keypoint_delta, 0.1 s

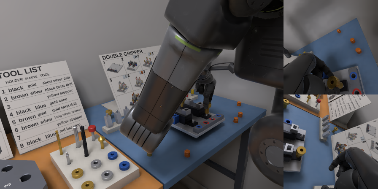R 190 274 916, 0 100 0, -97 0 -23, 21, tips 15 22 124, 15 73 125, 6 44 74, -10 40 66, -22 39 60. L 236 322 722, -1 100 1, -51 1 -86, 12, tips 16 -29 125, 16 -66 126, 7 -45 63, -10 -42 56, -22 -42 51. Base. Camera 425, -2 36 93, 100 4 0

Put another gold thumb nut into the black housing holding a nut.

R500500500495500499504500501t500500500i500500500m500500500r500500500l500500500 L500506501505500509494500489t503483495i502516495m500500500r500499500l500500500 B500500500
